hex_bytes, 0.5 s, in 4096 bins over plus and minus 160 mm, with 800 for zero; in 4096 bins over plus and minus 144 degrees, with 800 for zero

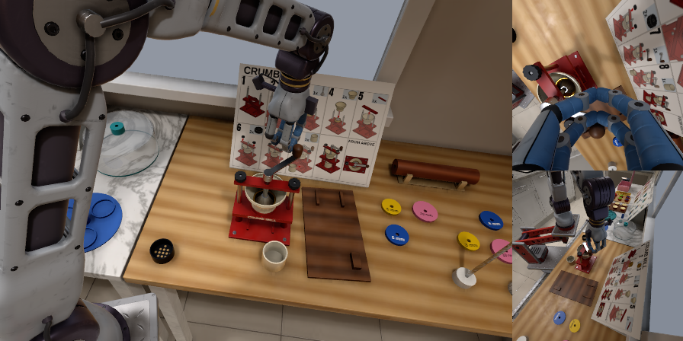R 95 480 513, 0 100 -1, 54 1 84, 0, tips 19 -5 145, 18 4 146, -18 3 146, -18 -5 146. Base. Camera 708, 5 75 66, 100 -7 0

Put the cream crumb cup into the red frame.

5227A07F87FE7FCA98FFF8016948D68009DF96D8009D596480061F96B800800800
